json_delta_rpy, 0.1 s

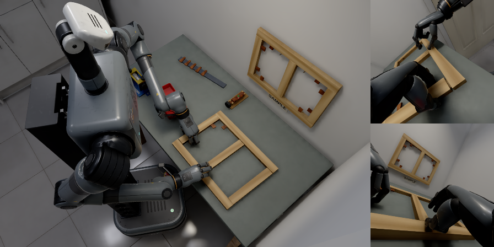R 346 -96 45, 61 29 -74, 77 -1 64, 24, tips 16 27 123, 25 67 124, 6 67 124, -13 40 67. L 306 85 17, -1 3 -100, -46 89 3, 43, tips 16 -17 123, 25 -68 123, 6 -84 125, -13 -40 59. Base. Camera 251 -516 1226, 4 49 -87, 99 -16 -5

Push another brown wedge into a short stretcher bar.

{"right": {"grip": 0.38}, "left": {"grip": 0.36, "thumb": {"thumb_x": -1.8, "thumb_y": 13.1, "thumb_z": 3.0}, "index": {"index_x": 0.3, "index_y": 0.4, "index_z": 1.0}, "middle": {"middle_x": 0.0, "middle_y": -4.2, "middle_z": 2.2}, "ring": {"ring_x": 0.0, "ring_y": 2.0, "ring_z": 8.2}}}
